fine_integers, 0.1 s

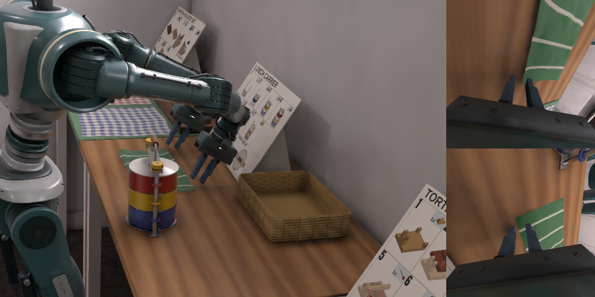R 448 -44 884, -46 9 -88, -87 17 47, 22. L 497 227 882, -47 9 -88, -86 18 47, 22. Base. Camera -431 -1652 1668, 48 80 -35, 87 -48 8
44752,-4358,88387,17751,-21507,-5379,2197,49716,22748,88231,17508,-21533,-5392,2211,0,0,0

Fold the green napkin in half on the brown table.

45023,-3489,92212,18980,-20570,-4792,6039,51185,22664,92255,17802,-21887,-4873,2212,-7,-1,1
